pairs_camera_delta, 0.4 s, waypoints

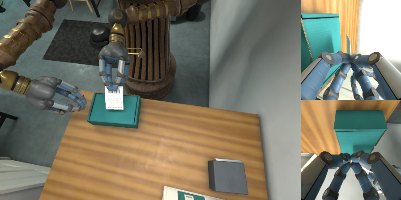R -289 18 614, 67 34 66, 59 -79 -18, 7, tips 0 -13 179, 13 0 179, 0 14 179, -13 0 179. L -155 -55 628, -7 100 3, 65 7 -76, 2, tips 0 11 178, 12 0 178, 0 -11 178, -11 0 179. Base. Camera 1531, -4 -39 -92

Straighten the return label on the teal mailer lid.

R: position x=+2 y=+3 z=+1 grip=-1 thumb thumb_x=+0 thumb_y=+1 thumb_z=+0 index index_x=+0 index_y=+0 index_z=+0 middle middle_x=-1 middle_y=-1 middle_z=-1 ring ring_x=+0 ring_y=+0 ring_z=+0 | L: position x=-39 y=+26 z=+30 rotation rx=+0.0 ry=-0.1 rz=+0.2 grip=-2 thumb thumb_x=+0 thumb_y=-7 thumb_z=-4 index index_x=-10 index_y=+0 index_z=-6 middle middle_x=+0 middle_y=+10 middle_z=-6 ring ring_x=+12 ring_y=+0 ring_z=-7 | base forward=+0 left=+0 turn_left=+0.0
